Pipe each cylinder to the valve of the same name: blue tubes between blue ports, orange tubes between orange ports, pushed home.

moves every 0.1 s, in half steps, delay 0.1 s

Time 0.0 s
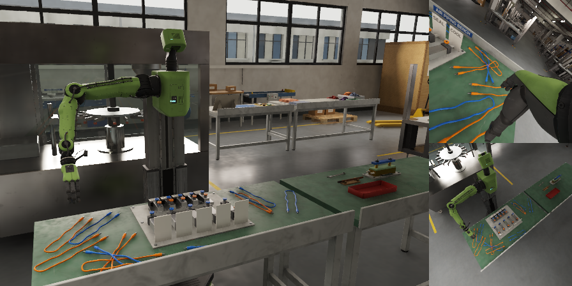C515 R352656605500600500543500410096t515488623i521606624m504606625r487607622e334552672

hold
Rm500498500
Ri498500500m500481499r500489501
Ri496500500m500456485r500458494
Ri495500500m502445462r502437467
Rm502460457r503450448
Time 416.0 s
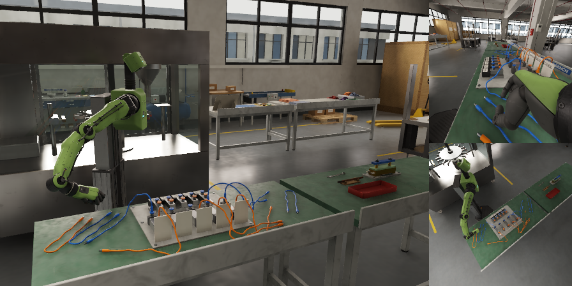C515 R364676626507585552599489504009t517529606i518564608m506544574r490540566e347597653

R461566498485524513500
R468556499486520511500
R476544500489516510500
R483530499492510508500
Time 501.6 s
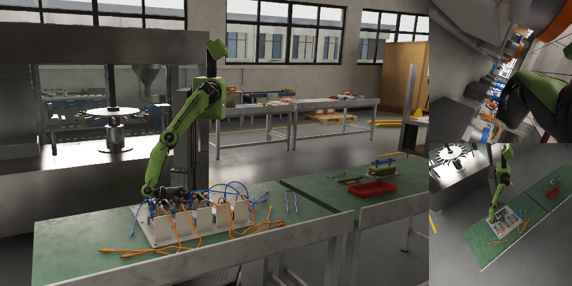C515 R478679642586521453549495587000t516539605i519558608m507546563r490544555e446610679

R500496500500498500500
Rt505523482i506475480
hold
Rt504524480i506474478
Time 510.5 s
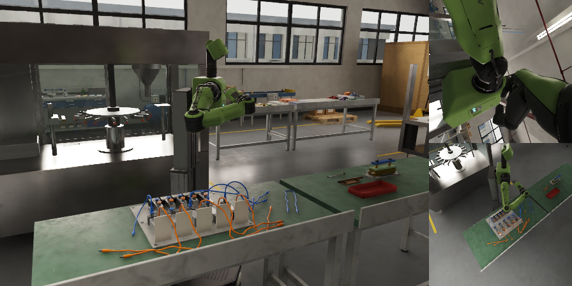C515 R526561720499531595436426523009t517530606i518564608m506543574r490540566e482578641

R503496503501502498500
hold
hold
hold
R500500500
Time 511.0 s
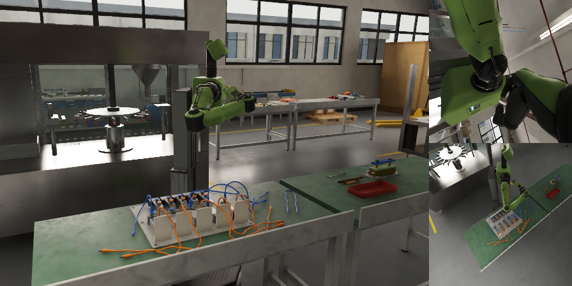C515 R527560721501531595435428524009t517530606i518564608m506543574r490540566e483578641

R500504500e500504500
R500516500e500516500
R500532500e500530500
R500546500e496532498
R500554500e493526497
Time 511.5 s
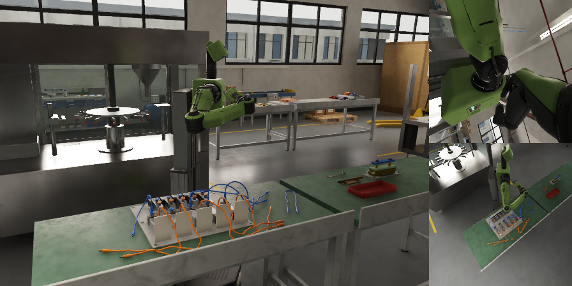C515 R527564721501530595435428524009t517530606i518564608m506543574r490540566e482581641

R500548500e496534498
R501542503e500540500
R501540503e502544501
R502532501e507554503
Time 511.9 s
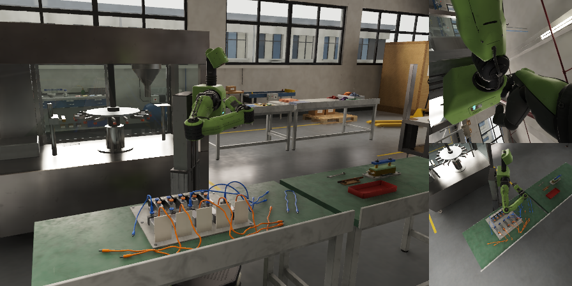C515 R527576721502530595436428524009t517530606i518564608m506543574r490540566e482591640

R502518501e510546502
hold
hold
hold
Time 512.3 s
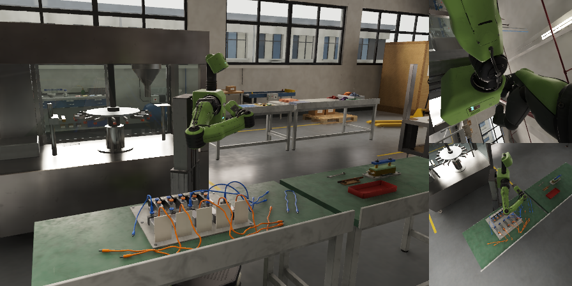C515 R527579721501530595435428524009t517530606i518564608m506543574r490540566e483598641

hold
R500500500
B500500498
B500500493
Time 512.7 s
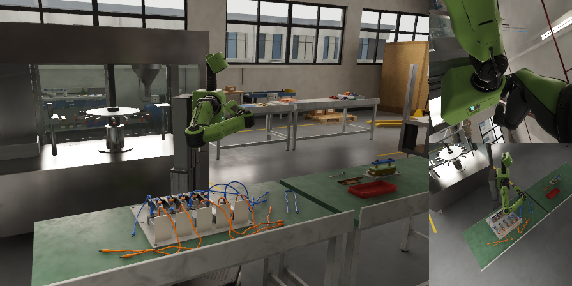C515 R527579721501531595435428524009t517530606i518564608m506543574r490540566e483597641

B500500487
B500500480
B500500474
B500500468
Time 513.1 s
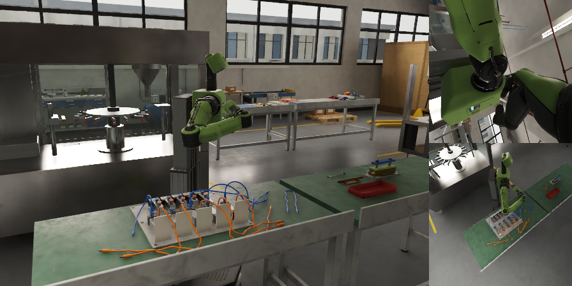C515 R524579719507531595437428528009t517530606i518564608m506543574r490540566e476597641

B500500463
B500500457
B500500452
B500500447
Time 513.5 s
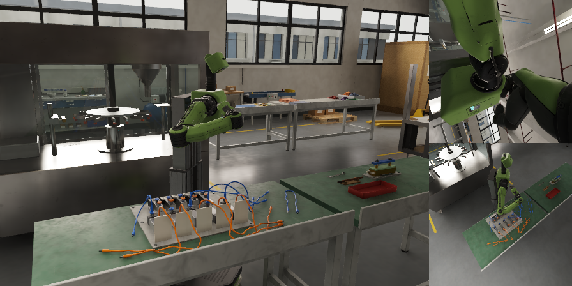C515 R519579715517530594440428534009t517530606i518564608m506543574r490540566e464597643

B500500442
R500500500 B500500438
B500500434
B500500430
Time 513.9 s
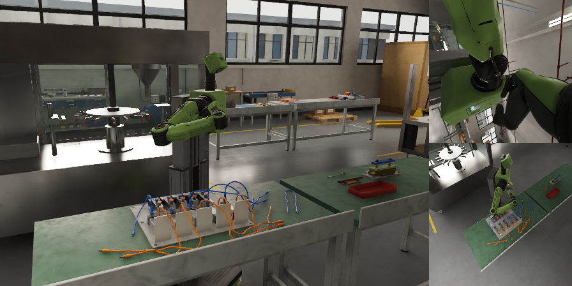C515 R509579710534530589448428545009t517530606i518564608m506543574r490540566e443597649

B500500427
B500500424
B500500422
B500500420
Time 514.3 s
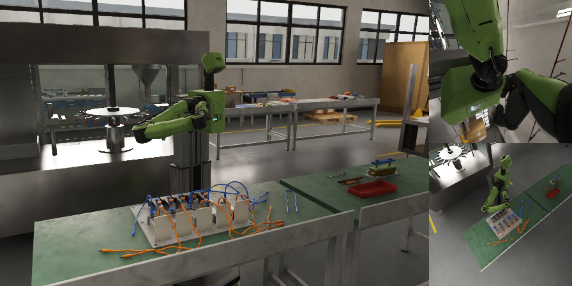C515 R495579707553530579459428555009t517530606i518564608m506543574r490540566e418597662

B500500418
B500500417
B500500416
B500500416
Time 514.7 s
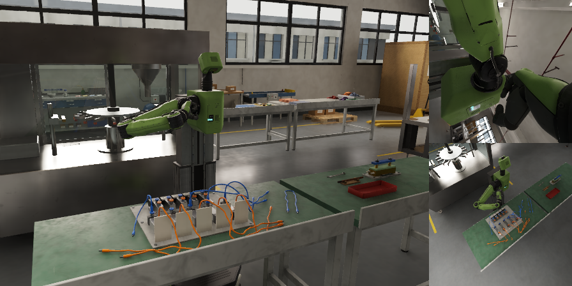C515 R478579707573530561476428565009t517530606i518564608m506543574r490540566e389597689

B500500415
B500500417
B501500418
B501500420
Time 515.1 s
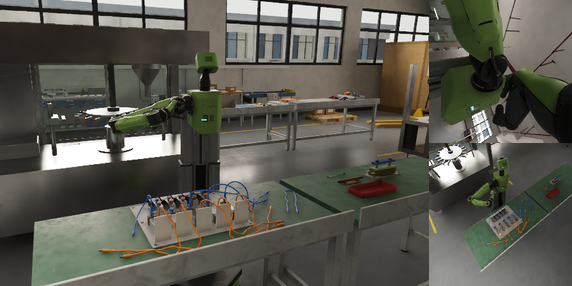C515 R463579712586530540494428569009t517530606i518564608m506543574r490540566e372597717

B500500422
B499500424
B500500427
B500500431
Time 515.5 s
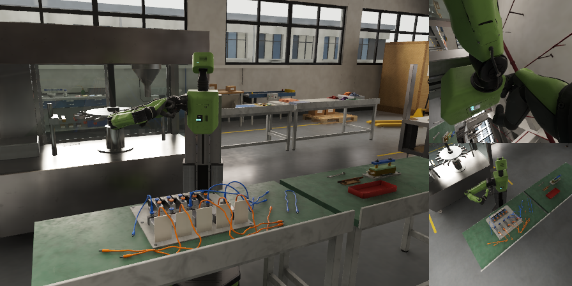C515 R451579719593530519510428568009t517530606i518564608m506543574r490540566e363597745

B500500435
B500500439
B500500443
B500500448
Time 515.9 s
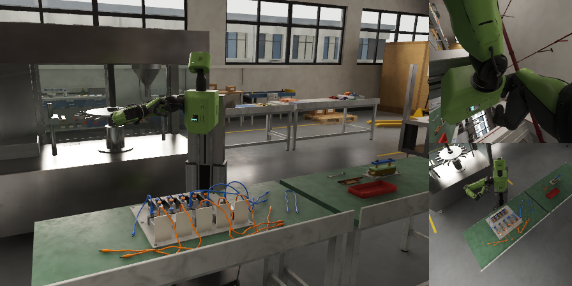C515 R443579726595530503521428566009t517530606i518564608m506543574r490540566e362597764

B500500453
B500500458
B500500464
B500500470
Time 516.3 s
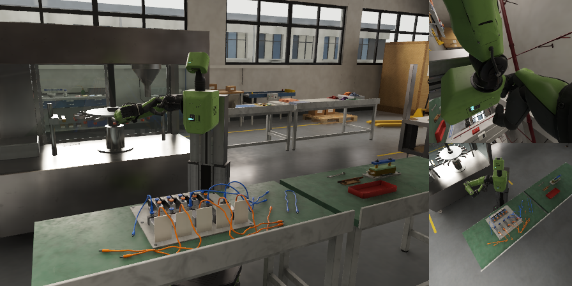C515 R438579733595530490530428562009t517530606i518564608m506543574r490540566e362597783

B500500476
B500500481
B500500487
B500500494
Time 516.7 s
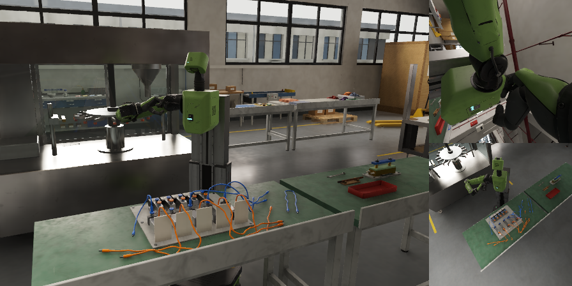C515 R436579737594530483534428560009t517530606i518564608m506543574r490540566e364597793

B495500499
B483500500
B468500500
B455500500
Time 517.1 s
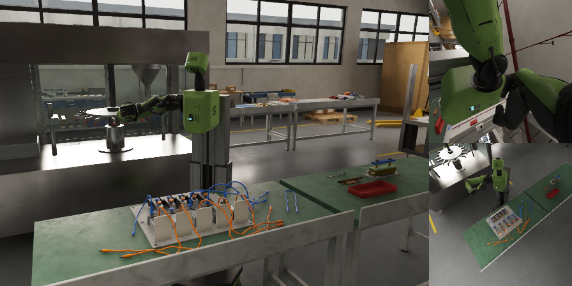C515 R437579739594530483535427559009t517530606i518564608m506543574r490540566e366597797

B448500500
B446500499
B451500499
B461500499
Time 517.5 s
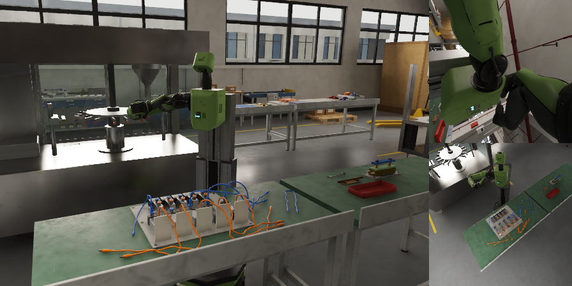C515 R448579765594531482535428560009t517530606i518564608m506543574r490540566e377597822

B475500500
hold
B500500503
B502500508
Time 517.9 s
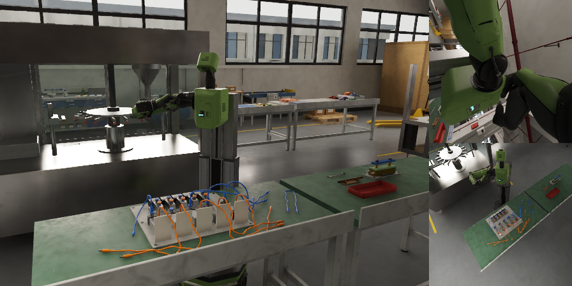C515 R451579771593531482535428560009t517530606i518564608m506543574r490540566e380597828

B501500514
B500500519
R504498506 B499500523
B499500528
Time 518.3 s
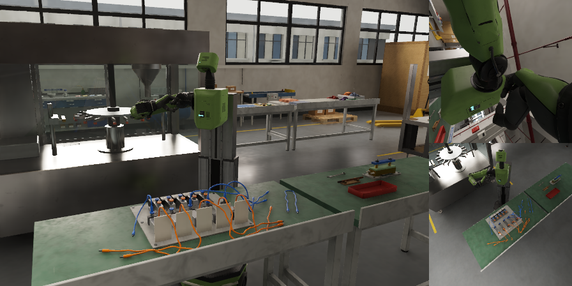C515 R452579767594531488532428561009t517530606i518564608m506543574r490540566e378597820

B500500534
B500500539
B500500543
B500500547
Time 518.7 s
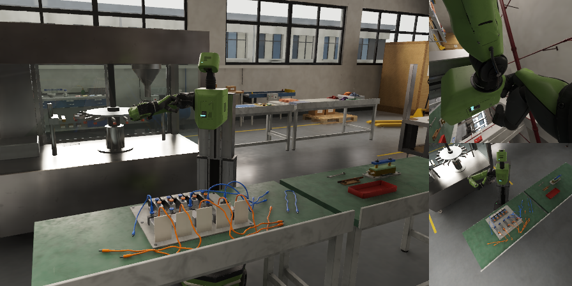C515 R456579761595530499524428565009t517530606i518564608m506543574r490540566e377597806

B500500552
B500500556
B500500560
B500500563
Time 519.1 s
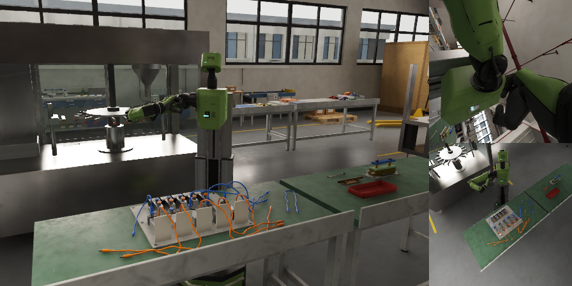C515 R464579754594530515513428568009t517530606i518564608m506543574r490540566e377597784

B500500567
B500500569
B500500573
B500500575
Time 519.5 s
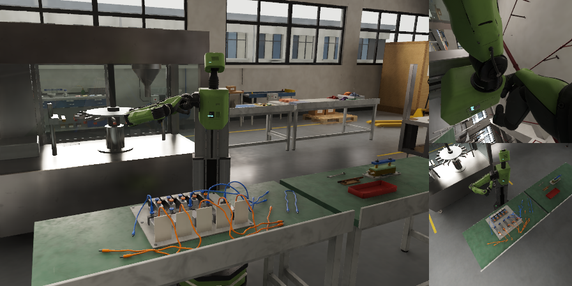C515 R474579747589530534498428569009t517530606i518564608m506543574r490540566e384597758

B500500578
B500500580
B500500581
B500500583
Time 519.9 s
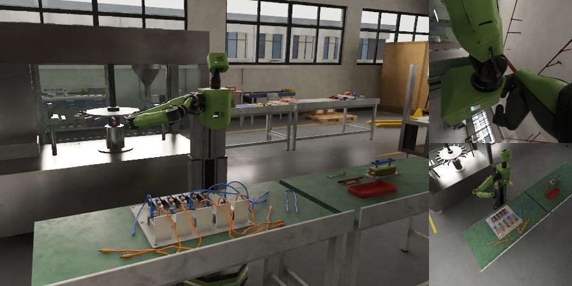C515 R488579741578530555482428566009t517530606i518564608m506543574r490540566e397597730

B500500584
B500500585
R500498500500500500500 B500500586
B500500586
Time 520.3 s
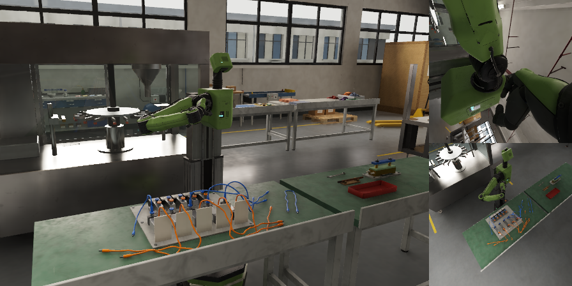C515 R502579740563530571467428560009t517530606i518564608m506543574r490540566e413597711

R501500503 B500500585
B500500585
B500500584
B500500583
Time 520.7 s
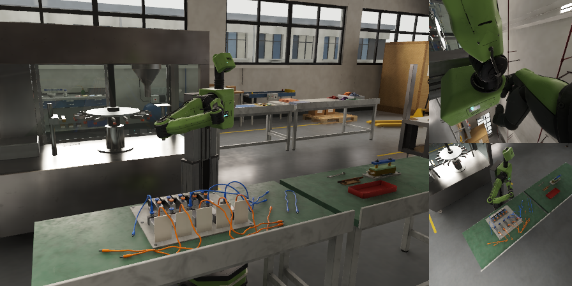C515 R517579741543530585452428550009t517530606i518564608m506543574r490540566e439597691

B500500581
B500500579
B500500578
B500500575
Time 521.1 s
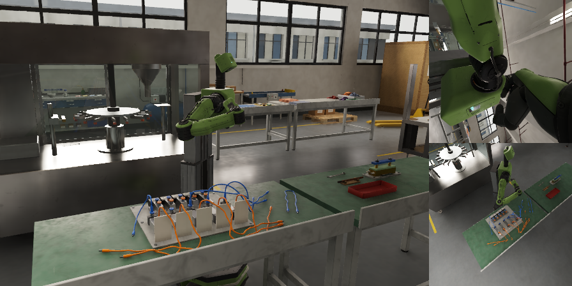C515 R531579747520530593442428537009t517530606i518564608m506543574r490540566e468597678

B500500572
R500500500 B500500569
B500500566
B500500562
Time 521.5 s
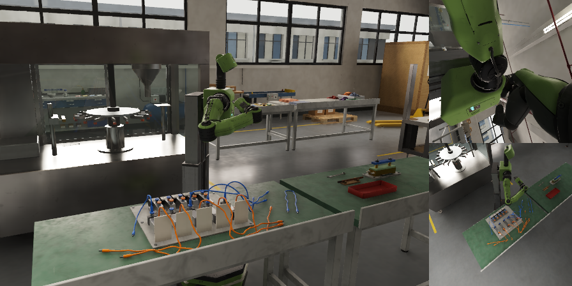C515 R544579755497530595434428521009t517530606i518564608m506543574r490540566e503597674

B500500559
B500500555
B500500550
B500500546
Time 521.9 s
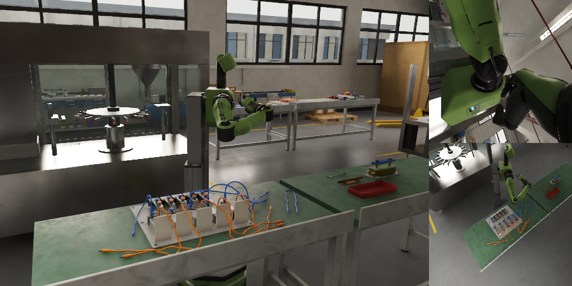C515 R551579763481530593432428510009t517530606i518564608m506543574r490540566e524597675

B500500542
B500500537
B500500532
B500500527
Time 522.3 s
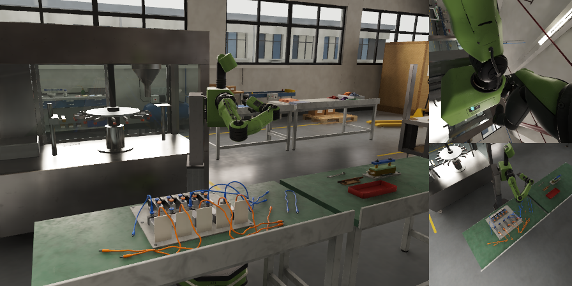C515 R554579768471530591431428503009t517530606i518564608m506543574r490540566e536597678

B500500522
B500500517
B500500512
B500500507
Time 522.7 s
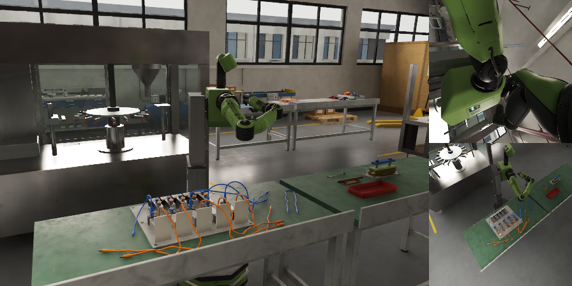C515 R556579771465530589431428498009t517530606i518564608m506543574r490540566e545597681

hold
hold
hold
R509504504497504507500
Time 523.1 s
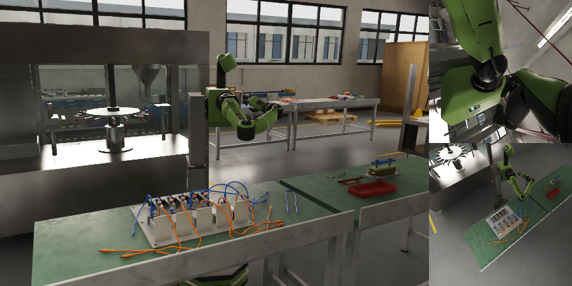C515 R556579772465530589431428498009t517530606i518564608m506543574r490540566e546597681

R519508506493510515500
R531512509491516520500
R537516510487520525500
R541520512485520528500
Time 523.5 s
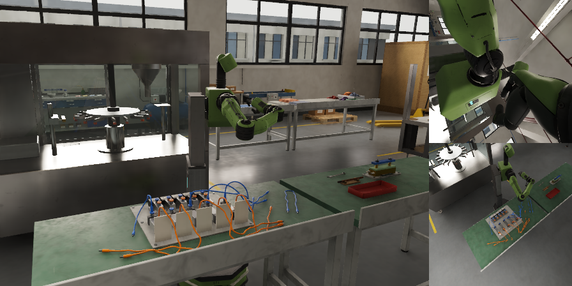C515 R563582773470532590443418510009t517530606i518564608m506543574r490540566e544596680

R541524512485522528500
R543526512486522527500
R543526511486522527500
R544528509486522527500
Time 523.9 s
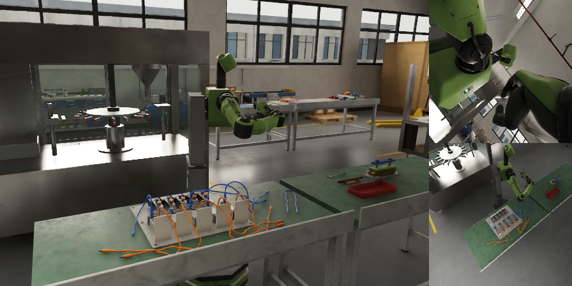C515 R572587775477536591465410526009t517530606i518564608m506543574r490540566e542594679

R542530508486522527500
R542532508487524525500
R545532507487524525500
R544534504487524525500
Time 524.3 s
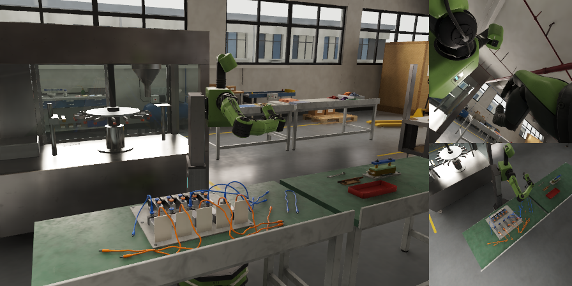C515 R582594777486541590489409540009t517530606i518564608m506543574r490540566e540592679

R545536502485524524500
R546536501485526524500
R546536501488526523500
R544538500488528523500
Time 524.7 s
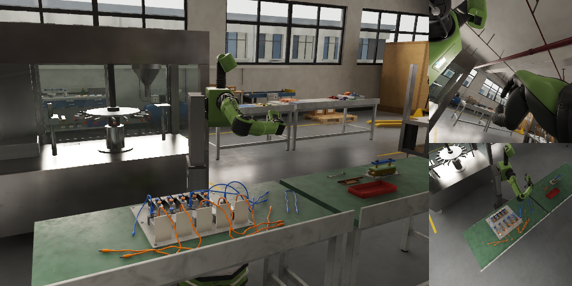C515 R591602777493547588511413548009t517530606i518564608m506543574r490540566e540591678

R543538497488528523500
R542540495488528523500
R543540493488528521500
R541538492489530519500
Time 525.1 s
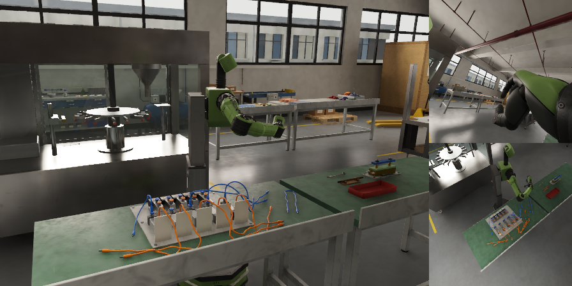C515 R602612775503555583539423550009t517530606i518564608m506543574r490540566e539590678

R540538489489530519500
R539538487489530519500
R538538484491532520500
R537536481492532518500
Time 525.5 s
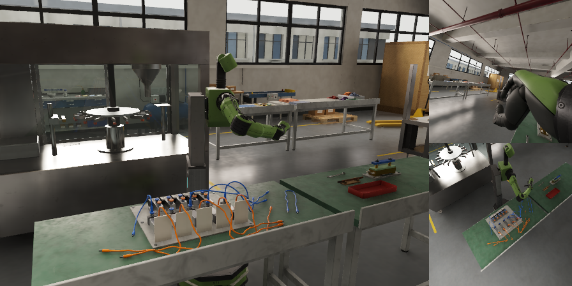C515 R610619772512562578559432545009t517530606i518564608m506543574r490540566e538590678

R534534478492532518500
R533534475493532516500
R531534474493534516500
R528532471493534515500
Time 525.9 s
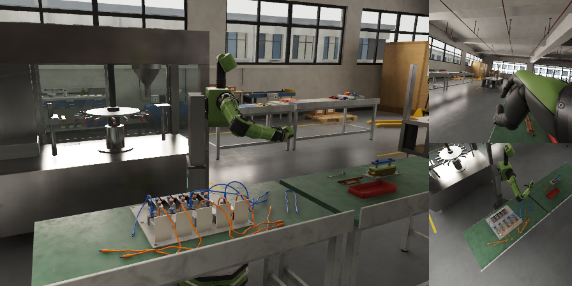C515 R618627766521568571577444531009t517530606i518564608m506543574r490540566e537591678

R527530468493534515500
R524530467493534515500
R521528463496534514500
R519526462497536512500
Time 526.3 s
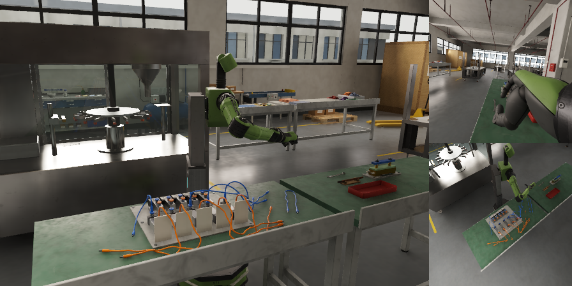C515 R624635758531574560589456509009t517530606i518564608m506543574r490540566e535593678

R518524460497536512500
R514524458497536512500
R511524457500536511500
R509522456500536511500
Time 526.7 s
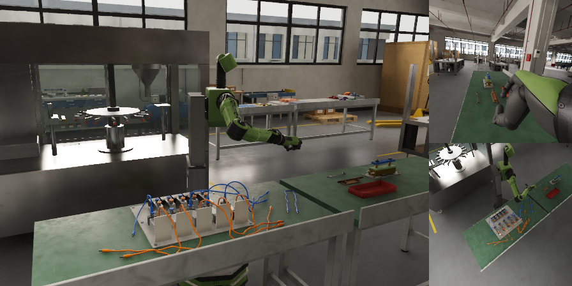C515 R628641748539578549592464484009t517530606i518564608m506543574r490540566e533598679

R508518453500536511500
R506518452500536509500
R504518451500536509500
R502516451501536507500
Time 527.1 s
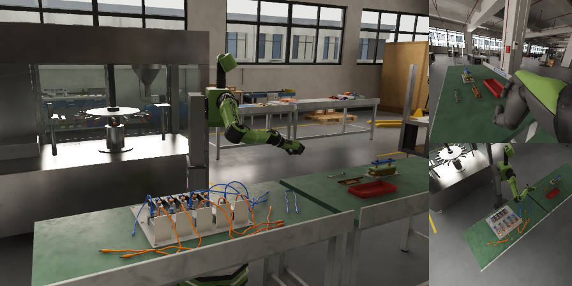C515 R629645738545580539587470462009t517530606i518564608m506543574r490540566e532600680

R500516450501538507500
R499516449501538507500
R499514449502536505500
R497514448502536505500
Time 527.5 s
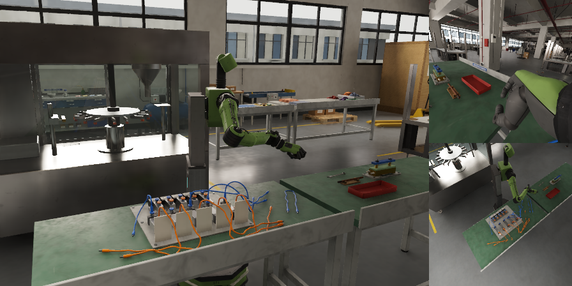C515 R629649725551582526573475436009t517530606i518564608m506543574r490540566e530606682

R495514447505538504500
R494514449505538504500
R494512454503534503500
R497506472501522503500
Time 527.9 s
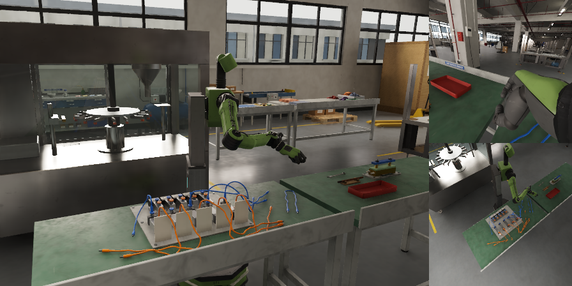C515 R628652713554583514553480417009t517530606i518564608m506543574r490540566e529611684

R500500491
hold
hold
R496506480503514499500
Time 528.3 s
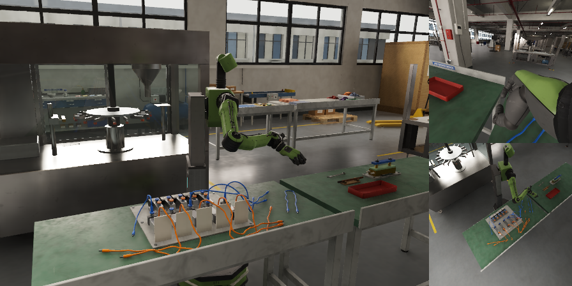C515 R628652712554583512550480416009t517530606i518564608m506543574r490540566e529613685

R492512459506530501500
R491516452505538502500
R493516453505538502500
R492516455506538501500
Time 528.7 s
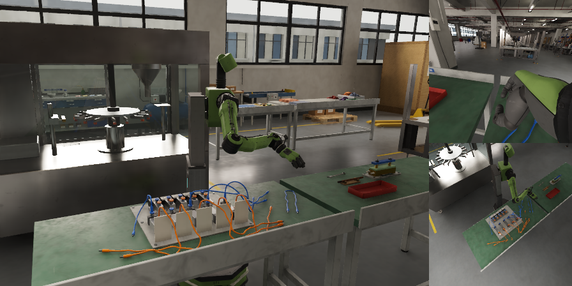C515 R626655702555584502527485405009t517530606i518564608m506543574r490540566e529618687

R489516456506538501500
R489516456506536501500
R488518458507536499500
R487520459507538499500
